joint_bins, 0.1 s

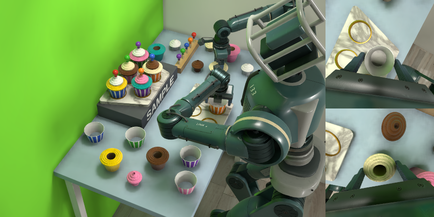R joints 92 80 -107 115 84 -77 7, 372 -374 60, 0 -1 -100, 49 -87 1, 87. L joints 75 -2 -94 104 64 -73 33, 298 -165 61, 9 -33 -94, -97 -25 0, 84. Torso joints 367. Base. Camera -69 1121 1381, 30 -63 -72, -91 -42 -2

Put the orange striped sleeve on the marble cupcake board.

128 128 128 128 128 128 128 190 128 128 128 128 128 128 128 211 128 128 128 128
